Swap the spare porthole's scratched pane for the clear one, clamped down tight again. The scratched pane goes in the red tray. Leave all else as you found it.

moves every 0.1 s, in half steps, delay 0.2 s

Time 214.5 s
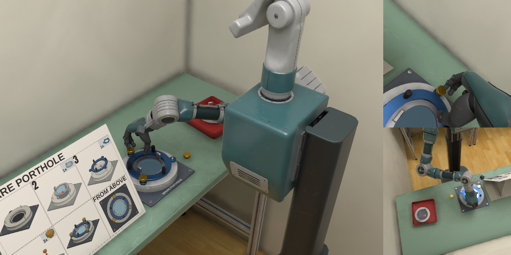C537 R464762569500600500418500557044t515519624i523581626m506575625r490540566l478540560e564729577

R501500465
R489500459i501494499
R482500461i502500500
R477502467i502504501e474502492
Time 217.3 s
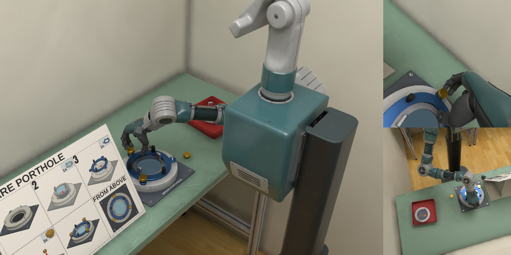C537 R462762569500600500418499557044t515519624i525581626m507575625r490540566l478540560e563729577

R512502476i499489499
R505500469
R495500462
R488500461e481502493
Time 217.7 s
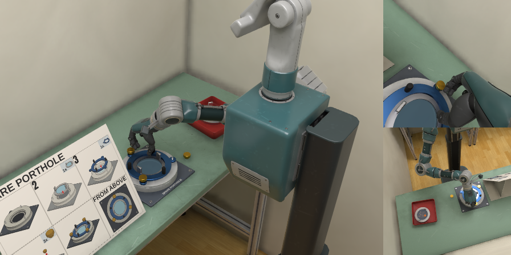C537 R466762568500600501418500558039t515519624i522572625m507574625r490540566l478540560e565730576

R478502465i502503501
R474502472i502505500
R468502475i502506500m501506501
R467504482i501505500m502510502
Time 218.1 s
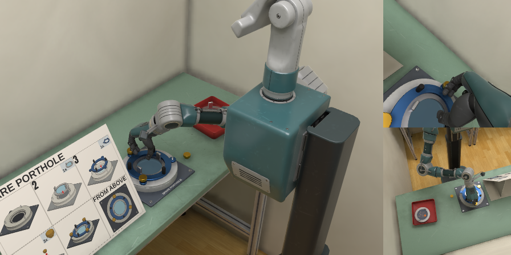C537 R465762562500600501419500558034t515519624i523568625m505567623r490540566l478540560e561731574

R470504496m502514504
R479506508m502516505
R489506520m501516504
R498504528m500515503
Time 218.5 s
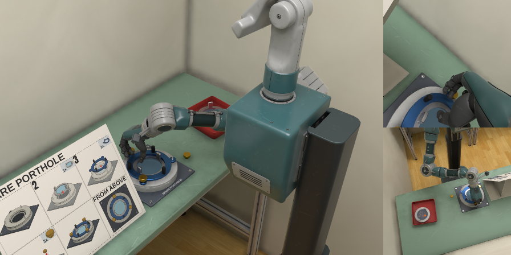C537 R459762558500600501418499557036t515520624i524574625m507567623r490540566l478540560e556731572

R506498531
R515498528m499501500
R519498524m499494499
R522500521i499499500m499492499
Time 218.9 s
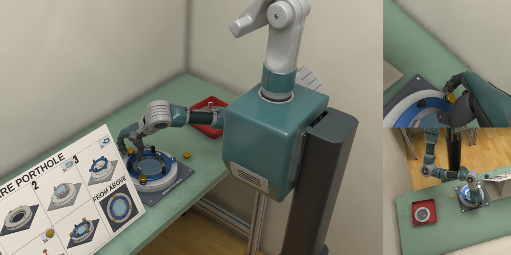C537 R458763564500600500418500557045t515520624i524574625m507584627r490540566l478540560e558730574

R526500519i498496500m500493499
R529500514i497493500
R527502501i497490500
R521500487i498489499
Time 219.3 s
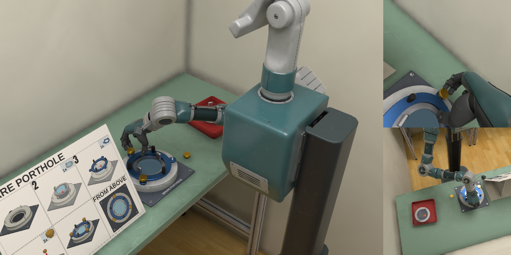C537 R461763568500600500418500557045t515519624i526582626m506576626r490540566l478540560e562729576

R512500476i499490499
R506498473i500495499
R502494477
R503488486i501501500
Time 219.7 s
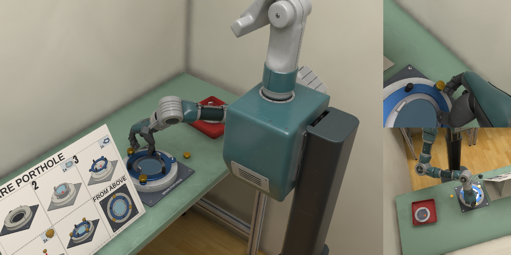C537 R466763568500600501418500558039t515519624i521571625m507575625r490540566l478540560e565730576

R501484496i502503500
R497484500i502504501
R480490503i501504501
R461498506e465492502
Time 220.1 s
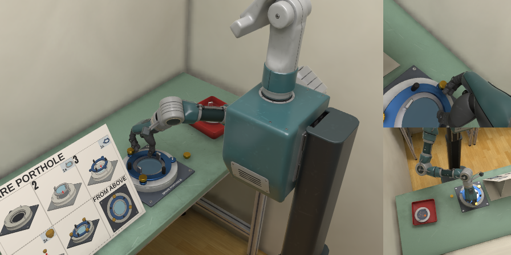C537 R467760565500600500418500557038t515520624i523571625m507575625r490540566l478540560e565730576

R449502510
R452504509
R470514505
R489520500
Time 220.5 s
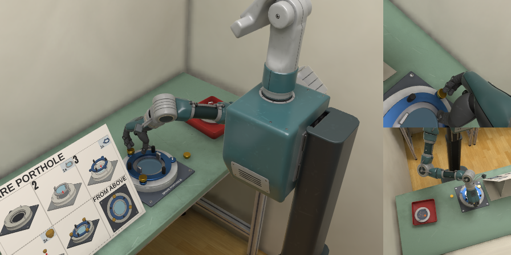C537 R459760567500600500418500557040t515520624i524574626m507575625r490540566l478540560e557728576

R501514496
hold
hold
hold
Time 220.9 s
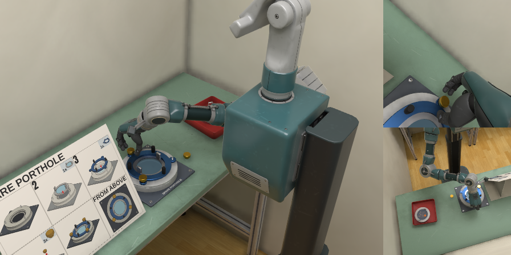C537 R456763568500600500418500557040t515520624i524574626m507575625r490540566l478540560e556729575

R511500491500498500500
R522498485
R530498495
R530500509
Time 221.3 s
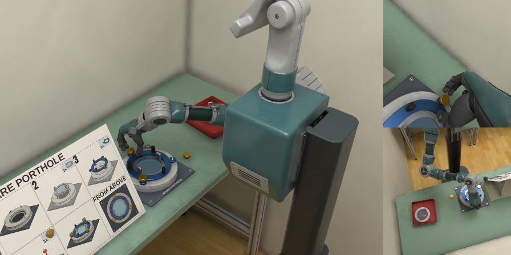C537 R457763567500600500417500556040t515520624i524574626m507575625r490540566l478540560e557729575

R529500514i499496499m499498499
R530500509i498492499m499499500
R527500495i498490499
R521502481i498488498
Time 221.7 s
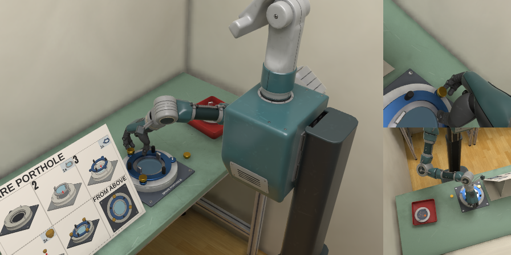C537 R462763569500600500417500556044t515520624i525582626m506575625r490540566l478540560e562729576

R509500467i499489498
R501500465i500492499
R496494469i501495500
R500488480i502500501
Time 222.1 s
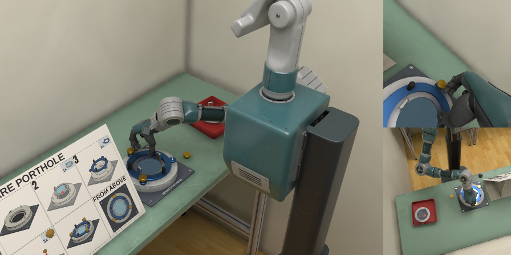C537 R467763566500600500418500557037t515519624i521569624m506575625r490540566l478540560e565730576

R501482496i502504501
R499482501i501505501
R482490507i500505501
R462498513
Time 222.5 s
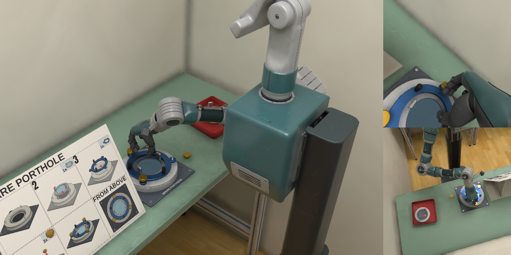C537 R466760564500600500417500556038t515520624i524571625m506575625r490540566l478540560e564730576

R451502517e460490501
R454506517e463488501
R471514511
R489518503
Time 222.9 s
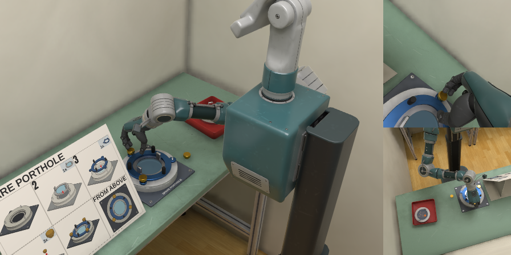C537 R457760567500600500417500556040t515520624i523574626m506575625r490540566l478540560e557728576

R500514497
hold
hold
hold
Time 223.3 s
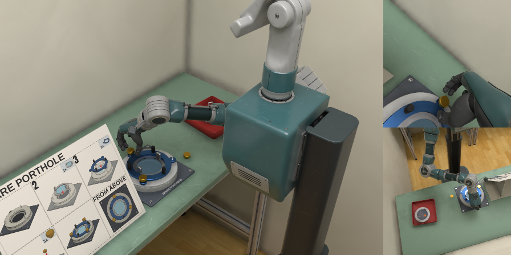C537 R456763568500600500417500556040t515520624i523574626m506575625r490540566l478540560e556729575

R500480497
R506462497500498500500
R521450501500492500500
R544454506500484500500
R572470514500478500500
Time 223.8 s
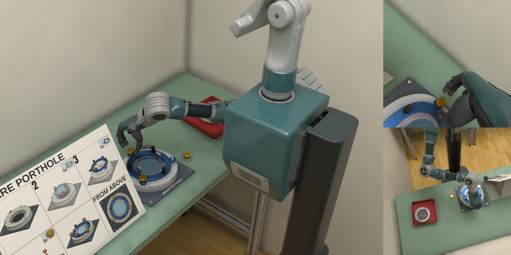C537 R457757568500600500416500554040t515520624i523574626m506575625r490540566l478540560e557727577

R597490518501476499500
R608498520501476499500
R608500518500474500500
R604500519500474500500e627438530
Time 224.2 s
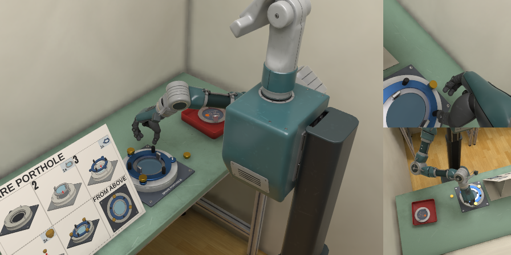C537 R475753572500600501409500540040t515520624i523574626m506575625r490540566l478540560e576722584

R601500519500476500500
R592504516500478500500
R579512512500482500500
R553532509500488500500
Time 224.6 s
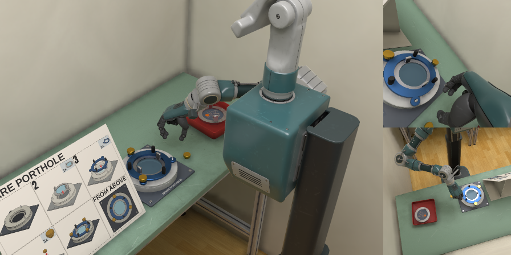C537 R494753577500600501403499526040t515520624i523574626m506575625r490540566l478540560e595712588

R526550505499494499500
R506556500
R500548497
R500536497
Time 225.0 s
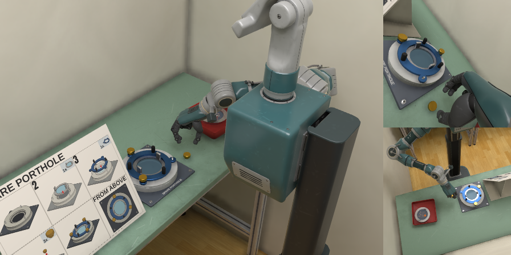C537 R503762579500600500402500518040t515520624i523574626m506575625r490540566l478540560e608705588

R503524497
R501514499
R500504497
hold
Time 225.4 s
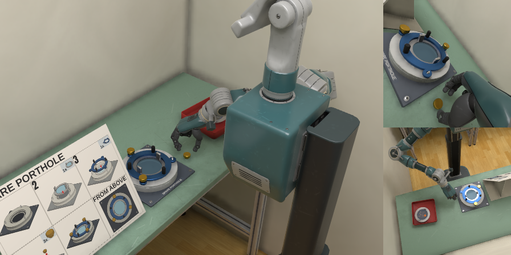C537 R503768578500600500402500518040t515520624i523574626m506575625r490540566l478540560e608707587

hold
R500510497
R500520494503498500500
R500526494
R501524496
